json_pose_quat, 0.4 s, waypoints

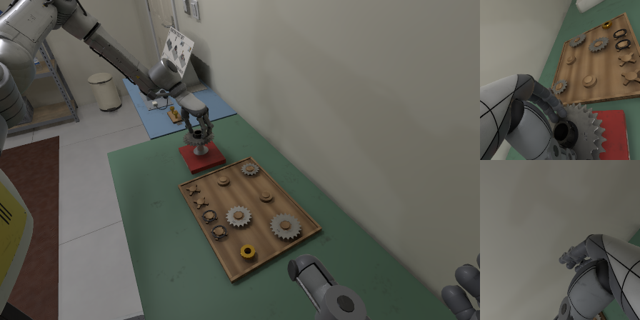R 535 -233 507, 14 99 -3, 94 -14 -31, 104, tips 9 -10 133, 25 112 135, 7 113 135, -11 113 131. L 462 539 122, 4 -1 -100, -73 68 -4, 47, tips 13 -17 134, 26 -80 136, 7 -81 136, -11 -44 66. Base. Camera 428 -276 654, 17 75 -64, 97 -25 -3
{"right": {"position": [0.535, -0.233, 0.507], "rotation": [0.534, -0.608, -0.380, -0.448], "gripper": 0.104, "thumb": [0.009, -0.010, 0.133], "index": [0.025, 0.112, 0.135], "middle": [0.007, 0.113, 0.135], "ring": [-0.011, 0.113, 0.131]}, "left": {"position": [0.462, 0.539, 0.122], "rotation": [0.014, -0.400, 0.916, -0.013], "gripper": 0.047, "thumb": [0.013, -0.017, 0.134], "index": [0.026, -0.080, 0.136], "middle": [0.007, -0.081, 0.136], "ring": [-0.011, -0.044, 0.066]}, "base": [0.000, 0.000, 0.000]}

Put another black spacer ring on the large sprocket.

{"right": {"position": [0.535, -0.232, 0.507], "rotation": [0.534, -0.608, -0.380, -0.449]}, "left": {"position": [0.462, 0.539, 0.127], "rotation": [0.013, -0.399, 0.917, -0.014], "gripper": 0.051, "thumb": [0.012, -0.013, 0.134]}}
